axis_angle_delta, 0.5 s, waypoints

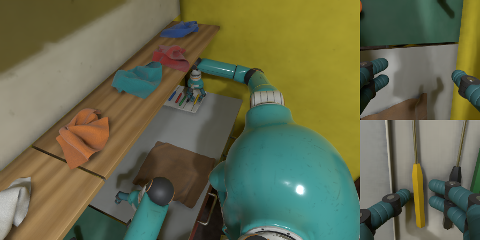R 353 -601 841, 1 0 -100, 99 -11 1, 22, tips 0 -20 145, 12 19 146, -12 19 146. L 437 123 951, 57 0 -82, 80 -20 56, 79, tips 0 49 145, 12 -47 147, -12 -48 147. Base. Camera 156 351 1659, 22 -67 -71, -97 -24 -7

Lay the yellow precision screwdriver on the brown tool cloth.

right position: 0.0 0.0 0.0; gripper: 0.0; thumb: 0.0 0.7 0.0; index: 0.0 -0.9 0.0; middle: 0.0 -0.9 0.0
left position: 0.0 0.0 0.0; rotation: 0.74 0.39 -0.55 0.2; gripper: 7.9; thumb: 0.0 0.0 0.0; index: 0.0 0.0 0.0; middle: 0.0 0.0 0.0
